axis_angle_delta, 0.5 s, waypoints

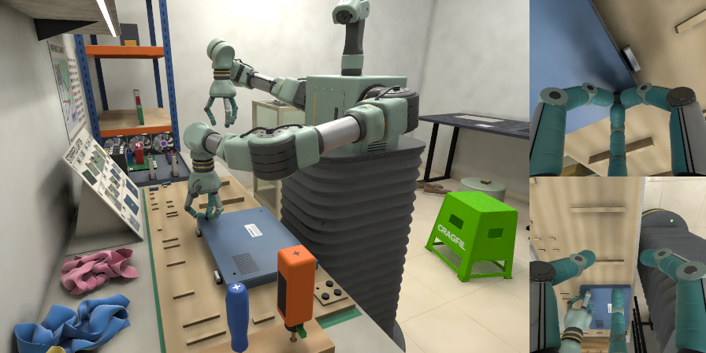R 351 -293 277, 0 0 -100, -86 52 0, 60, tips 0 -38 146, 33 19 147, -33 19 147. L 495 -10 49, 0 0 -100, 100 -1 0, 9, tips 0 12 133, 11 -7 132, -11 -6 133. Base. Camera 659 809 467, -37 -87 -33, -92 39 0

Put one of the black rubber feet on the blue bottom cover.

right position: 0.0 0.0 0.0; gripper: 6.0; thumb: 0.0 0.0 0.0; index: 0.0 0.0 0.0; middle: 0.0 0.0 0.0
left position: 0.0 0.1 -0.7; rotation: 0.12 0.09 0.99 0.4; gripper: 0.0; thumb: 0.0 -0.4 -0.2; index: -0.7 0.4 -0.5; middle: 0.6 0.2 -0.4
base: 0.0 0.0 0.0
